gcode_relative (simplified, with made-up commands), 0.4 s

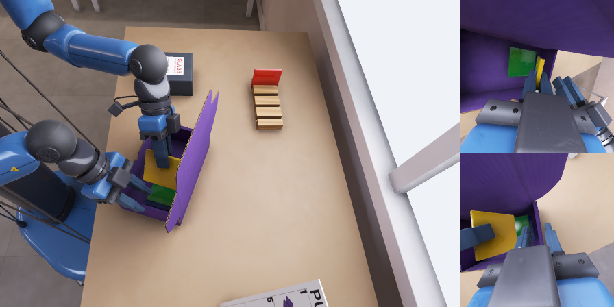R 411 -127 127, 57 -9 -82, -14 -99 0, 32. L 442 -29 138, 18 -54 -82, -11 -84 53, 12. Base. Camera 586 -327 769, 1 48 -88, 99 13 8

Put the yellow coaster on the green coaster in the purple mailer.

T2 G91 G1 X7.0 Y-11.8 Z-47.1 A-0.1 B-0.2 C0.0 S9.3
